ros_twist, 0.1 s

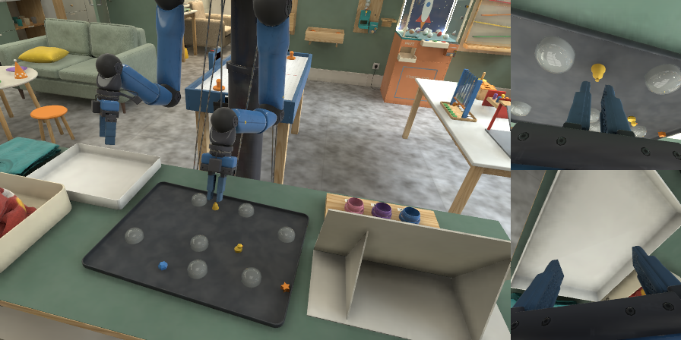R 478 -145 134, 31 5 -95, 39 90 18, 94. L 433 268 51, 41 15 -90, -34 94 0, 18. Base. Camera 994 745 625, -71 -44 -55, -55 84 4

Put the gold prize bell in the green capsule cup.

right_twist: {linear: {x: 0.000, y: 0.000, z: 0.000}, angular: {x: 0.00, y: 0.00, z: 0.00}}
right_gripper: {position: 0.094}
left_twist: {linear: {x: 0.001, y: 0.000, z: -0.039}, angular: {x: 0.00, y: 0.00, z: 0.00}}
left_gripper: {position: 0.018}
cmd_vel: {linear: {x: 0.000, y: 0.000}, angular: {z: 0.00}}
